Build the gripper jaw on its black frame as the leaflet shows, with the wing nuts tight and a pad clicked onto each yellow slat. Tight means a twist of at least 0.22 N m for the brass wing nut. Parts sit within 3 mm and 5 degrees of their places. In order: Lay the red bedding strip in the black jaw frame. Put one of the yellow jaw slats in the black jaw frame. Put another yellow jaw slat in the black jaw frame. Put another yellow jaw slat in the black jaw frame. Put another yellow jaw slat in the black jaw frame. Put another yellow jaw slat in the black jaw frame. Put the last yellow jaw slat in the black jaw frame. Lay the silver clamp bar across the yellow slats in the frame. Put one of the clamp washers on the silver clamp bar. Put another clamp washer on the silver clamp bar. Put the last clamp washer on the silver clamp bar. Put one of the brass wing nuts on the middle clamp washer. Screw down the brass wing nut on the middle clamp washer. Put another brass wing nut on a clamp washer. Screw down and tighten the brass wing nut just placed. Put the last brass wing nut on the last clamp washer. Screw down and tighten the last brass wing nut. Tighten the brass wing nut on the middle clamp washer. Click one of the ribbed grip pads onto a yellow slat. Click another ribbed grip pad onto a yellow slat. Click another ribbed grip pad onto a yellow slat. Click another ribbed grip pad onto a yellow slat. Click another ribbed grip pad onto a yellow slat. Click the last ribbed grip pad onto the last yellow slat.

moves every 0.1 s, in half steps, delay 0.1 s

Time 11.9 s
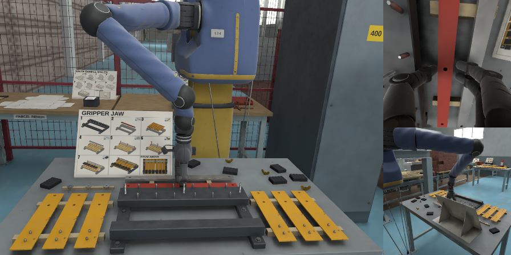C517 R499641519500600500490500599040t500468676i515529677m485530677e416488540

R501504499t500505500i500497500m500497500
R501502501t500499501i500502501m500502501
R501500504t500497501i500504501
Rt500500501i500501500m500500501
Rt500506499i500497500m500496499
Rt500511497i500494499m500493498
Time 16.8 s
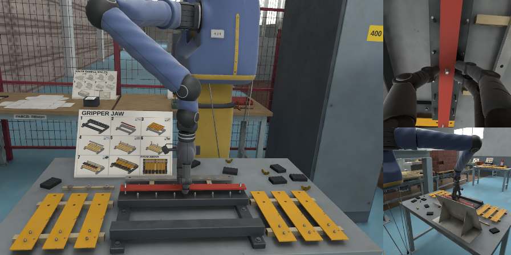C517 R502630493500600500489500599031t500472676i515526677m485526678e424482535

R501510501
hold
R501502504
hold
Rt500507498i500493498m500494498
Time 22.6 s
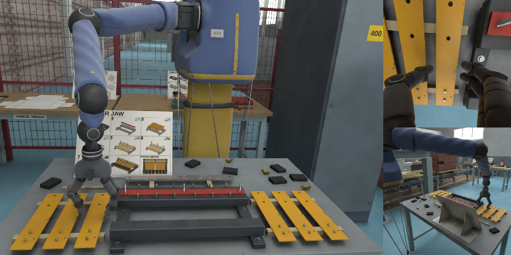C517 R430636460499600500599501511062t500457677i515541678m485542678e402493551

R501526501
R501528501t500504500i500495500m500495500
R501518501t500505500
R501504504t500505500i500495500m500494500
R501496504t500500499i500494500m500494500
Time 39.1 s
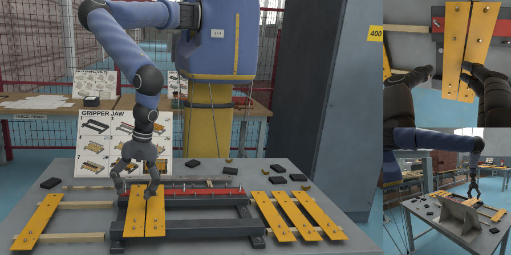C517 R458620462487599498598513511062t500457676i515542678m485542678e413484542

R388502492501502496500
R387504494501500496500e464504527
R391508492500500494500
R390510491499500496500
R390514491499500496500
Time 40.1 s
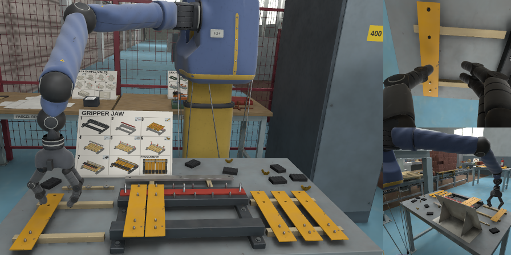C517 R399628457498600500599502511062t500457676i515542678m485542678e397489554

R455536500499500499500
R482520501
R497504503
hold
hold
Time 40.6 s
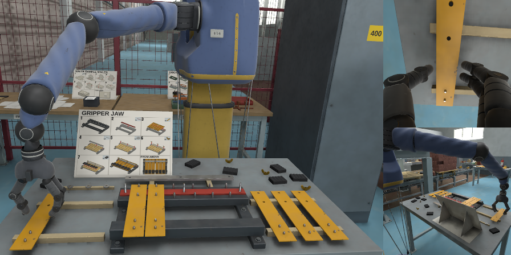C517 R387636456500600500599500511062t500457676i515542678m485542678e399495553

R501506504
R503518503
R503528503
R503528503t500504500i500496500m500496500
R501516504t500505500i500495500m500495500
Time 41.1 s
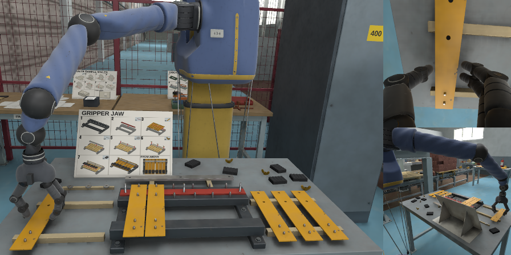C517 R387640456500600500599500511062t500457676i515542678m485542678e401498552

R501504504t500505500i500495500
Rt500499500i500495500m500495500
Rt500503500i500498500m500498500
Rt500511498i500492499m500492499
Rt500519495i500487497m500488497
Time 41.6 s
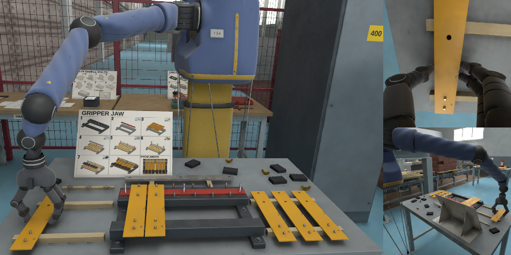C517 R387642456500600499599501511055t500460677i515537678m485537678e402500552

Rt500521494i500485496m500485496
Ri500484496m500484496
R504494504t500520495
R504482504
R503470503
R503460503
R507452504
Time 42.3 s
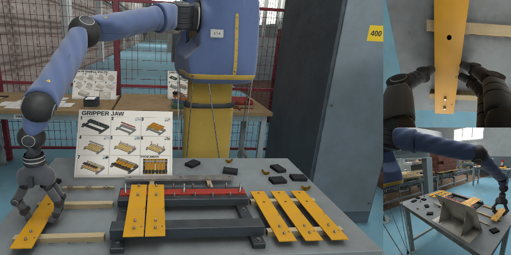C517 R387641456500600500599501511052t500462676i515537678m485537678e401498552

R523442506499500501500
R544438507500500503500
R571442509500500503500e500472494
R590450512500500503500e506474489
R600458513501500504500e514482486
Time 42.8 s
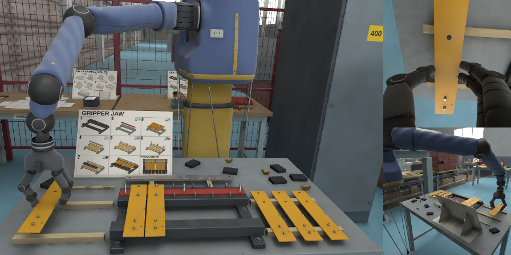C517 R396628456498600499599502511052t500462676i515537678m485537678e395489556

R603464511501500504500e521490482
R605472512500500503500e524496476
R606476513500500503500e528496475
R605478515500500503500e534498469
R606482513500500503500e540502466
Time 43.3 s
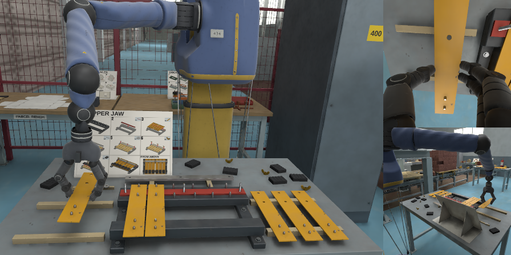C517 R423621459494600498599506510052t500462676i515536678m485537678e398484553

R607484512500498503500e544504465
R609486513500498503500e547504465
R606488513500500503500
R606490513500500503500
R605494515501500504500
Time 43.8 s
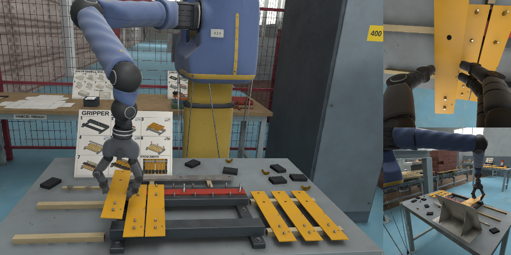C517 R452618462490600498599510511052t500462676i515536678m485537678e407483545

R606498513e565512461
R606502513500500503500e567512462
R606504513500500503500e572516462
R603510513500500503500e577520464
R593516512500500503500e577524467
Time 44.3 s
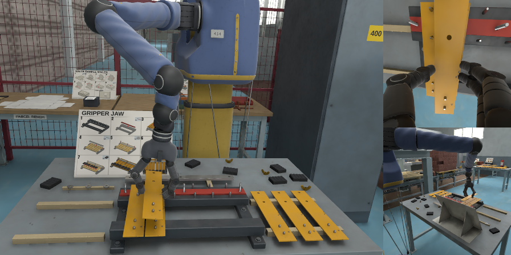C517 R480620464487599498599513511052t500462676i515537678m485537678e424486536

R569524510500498503500e562528475
R547526507499498501500e545528483
R521516507
hold
hold
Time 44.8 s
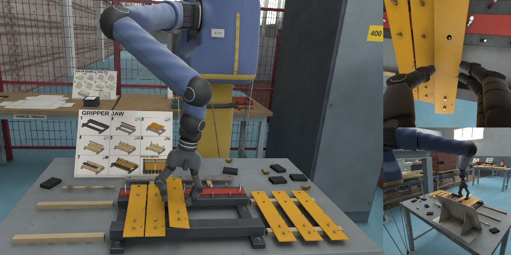C517 R496627466485599498598515511052t500462676i515537678m485537678e437491531

hold
hold
hold
R501496501
R501500501500502503500
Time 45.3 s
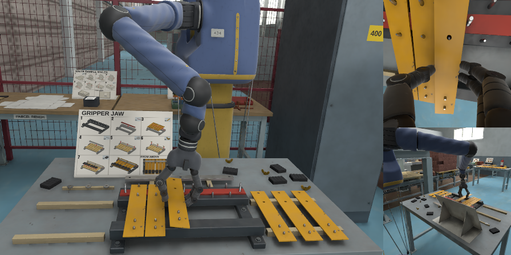C517 R496627466485599498598515512052t500462676i515537678m485537678e436491531

R501504501499502504500
R503506503499500504500
R503508503
R503506503
R501506504
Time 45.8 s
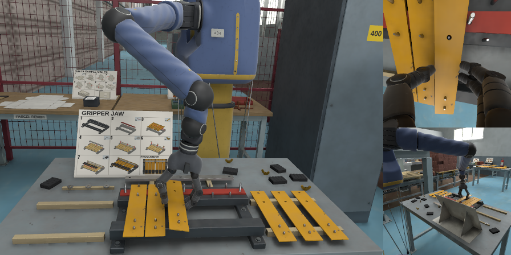C517 R496629466483599498598517511052t500462676i515537678m485537678e439492530

hold
hold
hold
hold
R501496501t500515497i500488498m500488498
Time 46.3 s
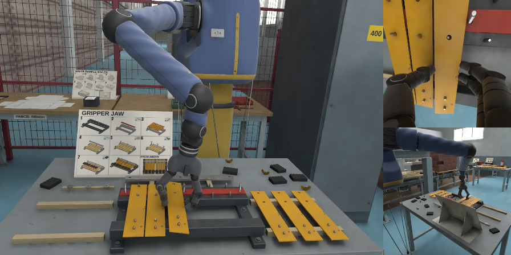C517 R496631466483598498598517511052t500462676i515537678m485537678e439493530

Rt500505499i500496499m500496499
Rt500499500i500501500m500501500
Rt500498500i500502500m500502500
Rt500497500i500503500m500503500
Rt500496500i500504500m500504500
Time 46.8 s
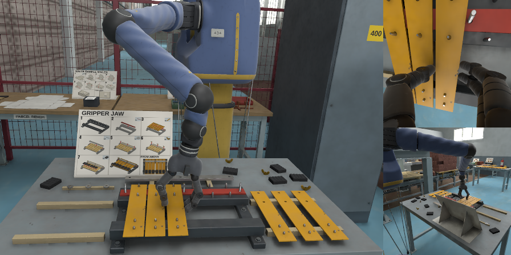C517 R496631466483599497598517511055t500461676i515538678m485538678e439493530

hold
Rt500498500
hold
Ri500501500
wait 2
R503478503
R506462503
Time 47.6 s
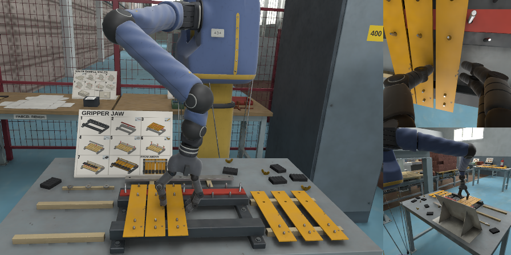C517 R496631466483599497598517511062t500457676i515542678m485541678e439493530

R523452506
R547456510501500499500
R578464510e544490485
R597476513500500497500e561496479
R609486516501500496500e569506479
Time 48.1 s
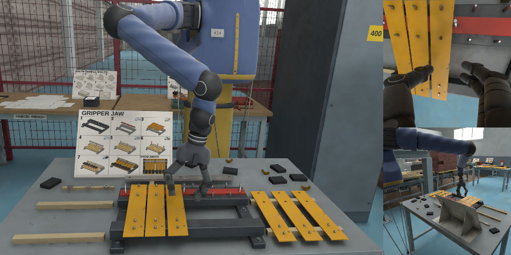C517 R505621467484599497598516511062t500457676i515542678m485541678e442489528

R610490515501500496500e572512482
R609494516501500496500e572514485
R609496516e575516488
R609498516499500496500e579518486
R609500516500500494500e579516489
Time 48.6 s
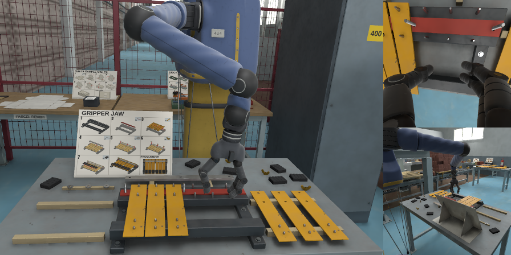C517 R534619470488599498599513511062t500457676i515542678m485541678e461491523

R610502518
R612502516501500496500
R610504515500500494500
R609506516
R607510518499500496500
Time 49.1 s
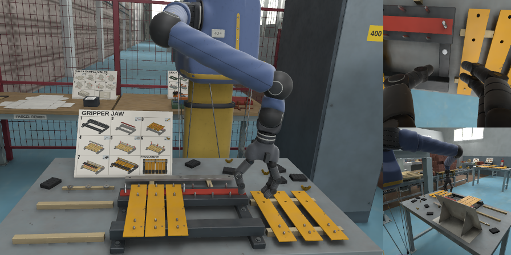C517 R564621474492600499599508511062t500457676i515542678m485541678e483495522

R609510516499500496500e592516508
R607510515499500496500
R609512516500500494500
R606518516500500494500
R606522516499500496500
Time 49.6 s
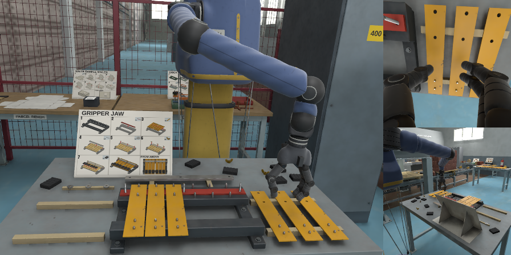C517 R593624477495600500599505511062t500457676i515542678m485541678e507500524

R603526516499500496500
R596528515499500496500
R573534512499500496500
R548532509e562524529
R521520504
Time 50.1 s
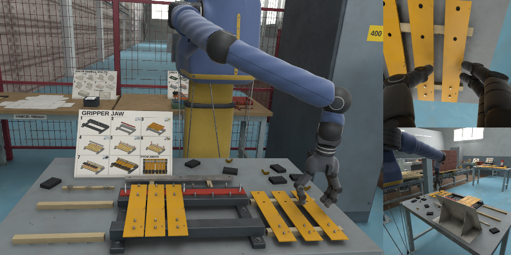C517 R619632480499600500599501511062t500457676i515542678m485541678e532508531

R506504503
hold
R500496503499500499500
hold
R500498503
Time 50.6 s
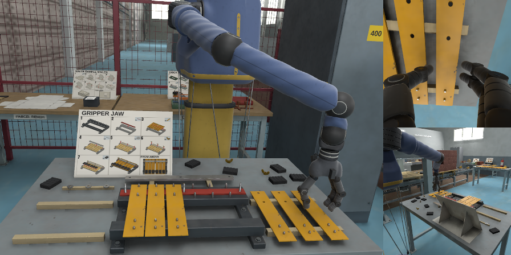C517 R621635480499600500599501511062t500457676i515542678m485541678e536509533

R500508503
R500520503
R500528503
R500528503t500504500i500496500m500496500
R499520504t500505500i500495500m500495500
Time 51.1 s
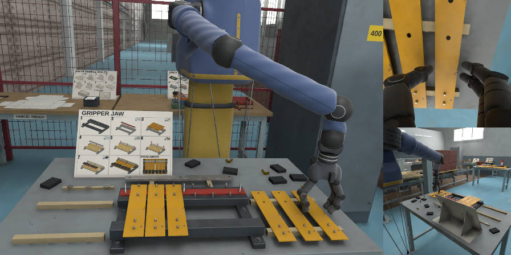C517 R621639480499600500599501511062t500457676i515542678m485541678e537511534

hold
R501498501t500499500i500495500m500495500
Rt500501500i500499500m500499500
Rt500508498i500495499m500495499
Rt500517496i500491498m500491498
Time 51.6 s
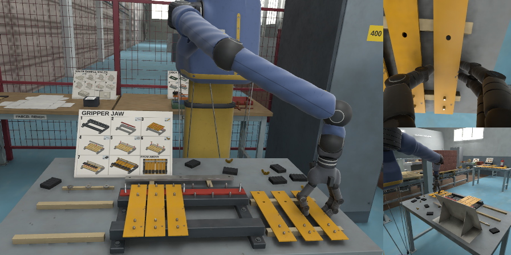C517 R621642480499600500599501511056t500458677i515537678m485537678e538513535

Rt500522495i500486497m500486497
hold
R500494503i500485497m500485497
R500484503t500520495
R500470503
R499458501m500484496
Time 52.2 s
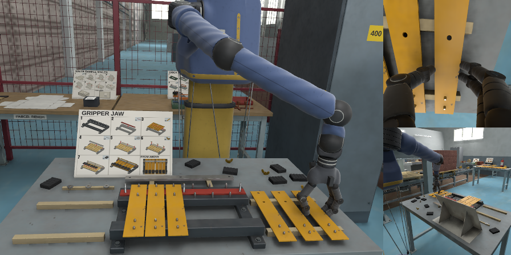C517 R621642480500600500599501511052t500462676i515537678m485537678e537513535

R491448503
R469442500500500503500
R443436494
R419444492500500503500e424462468
R401452488500500506500e417464473
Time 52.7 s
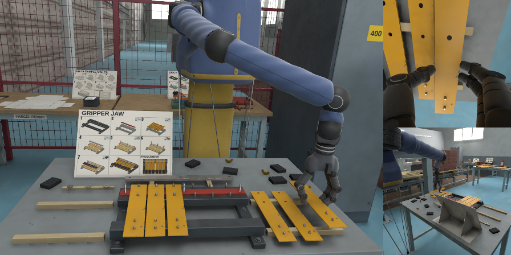C517 R615629480498600499599502511052t500462676i515537678m485537678e526505529

R391460489e412472474
R391468489501500504500e412478480
R390474488501500504500e414480484
R390478488500500506500e421482488
R390482488500500506500e428462490
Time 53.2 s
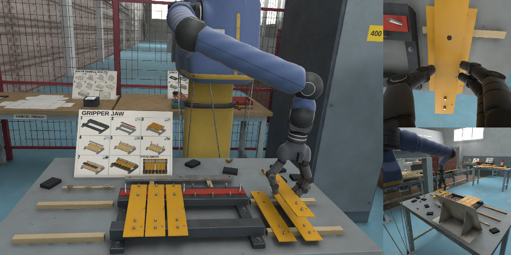C517 R587621476495600498599505511052t500462676i515537678m485537678e500496522

R391486489501500504500e432458491
R391488489501500504500e431474495
R388490489500500506500e425486501
R387492488500500506500e424490505
R390496488500500506500e432494505
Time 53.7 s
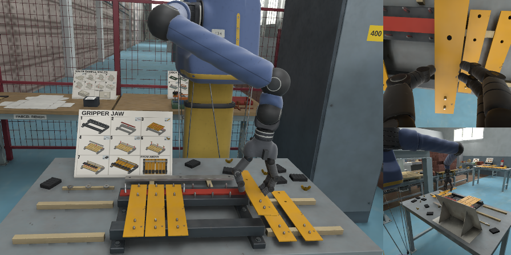C517 R556618473491600498599509511052t500462676i515537678m485537678e477488521

R393500488500500506500e435496508
R393504491e435500508
R394510489501500504500e441502511
R400518489500500506500e448510512
R424526494e466516508
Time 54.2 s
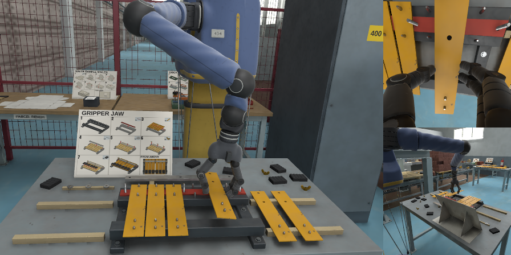C517 R526621469487599498599513511052t500462676i515537678m485537678e457486524

R451530498499500504500
R480514500
hold
hold
R501492501
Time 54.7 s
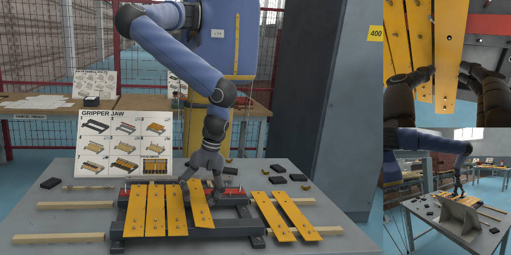C517 R514627468485599498598516511052t500462676i515537678m485537678e451488525

hold
hold
R500496503501500499500
R500500503501500501500
R503504503500500503500
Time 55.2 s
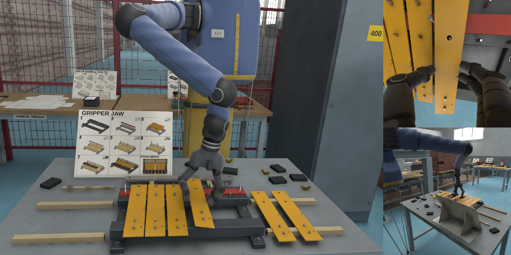C517 R514627468485599498598515511052t500462676i515537678m485537678e451489526

R506506503499500504500
R503506503
R501506504
R501506504
hold
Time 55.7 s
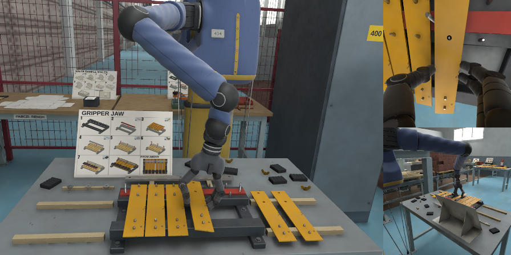C517 R514630468483598498598517511052t500462676i515537678m485537678e453491525

R501496501
hold
hold
R503496503t500514497i500488497m500488497
Rt500505499i500496499m500496499
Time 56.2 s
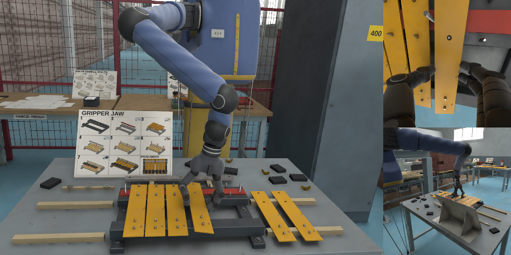C517 R514631468483598498598517511052t500462676i515537678m485537678e454491525

Rt500499500i500501500m500501500
Rt500498500i500502500m500502500
Rt500496500i500503500m500503500
Ri500504500m500504500
Rt500497500
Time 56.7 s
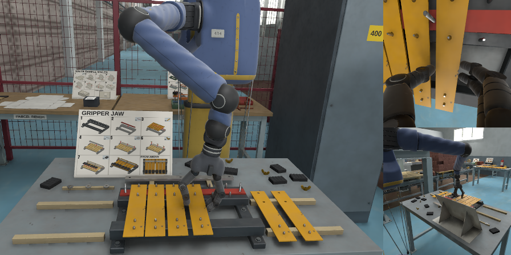C517 R514631468483598498598517511056t500460676i515539678m485539678e454491525

hold
hold
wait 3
R500480503
R503462503
R520452503t500499500
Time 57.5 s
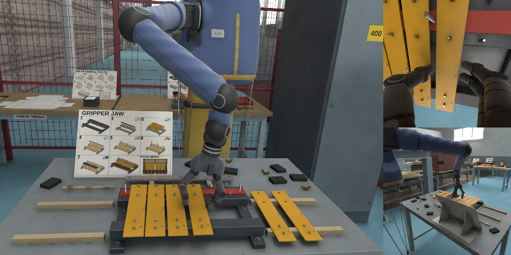C517 R514630468483598498598517511062t500457676i515542678m485542678e453491525

R541454507500500497500
R571462512501500496500e538488490
R593474515501500496500e558498488
R607484515500500494500e567508488
R607492515500500494500e571512489
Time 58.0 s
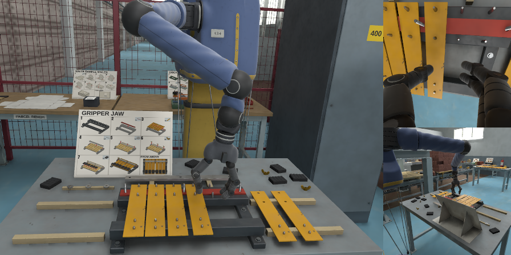C517 R528620470486599498598515511063t500457676i515542678m485542678e459486523

R606498516500500494500e571516492
R605502518500500494500e576522492
R606506516501500493500e575524496
R607508515501500493500e582524498
R606512516500500494500
